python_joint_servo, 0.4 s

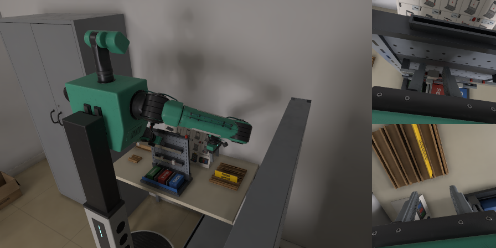R joints 54 57 -90 98 61 -63 -34, 512 -351 186, 5 -2 -100, -99 12 -5, 59. L joints 12 14 -73 120 -27 -96 68, 384 -21 278, 70 0 -71, -1 -100 0, 32. Torso joints 924. Base. Camera -706 -856 1149, 76 44 -48, 49 -87 -4
right.servo_j([0.950, 0.990, -1.575, 1.709, 1.069, -1.096, -0.596])
right.gripper.move(0.059)
left.servo_j([0.214, 0.245, -1.276, 2.098, -0.476, -1.676, 1.188])
left.gripper.move(0.032)
torso.move(0.924)
base.move(0.000, 0.000, 0.000)

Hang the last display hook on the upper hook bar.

right.servo_j([0.951, 0.991, -1.574, 1.711, 1.069, -1.097, -0.595])
left.servo_j([0.219, 0.244, -1.281, 2.109, -0.474, -1.689, 1.187])
